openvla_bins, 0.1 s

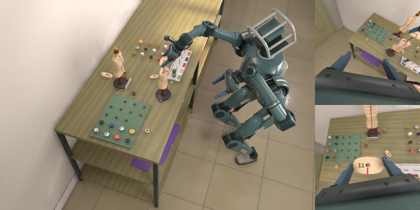R 40 -272 1834, -57 46 69, 13 -77 62, 84. L 305 -81 1585, -73 43 53, -1 -78 63, 91. Base. Camera 1585, 0 -62 -78

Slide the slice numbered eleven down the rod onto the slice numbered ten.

128 129 129 128 128 128 171 128 128 128 128 128 128 212 128 128 128
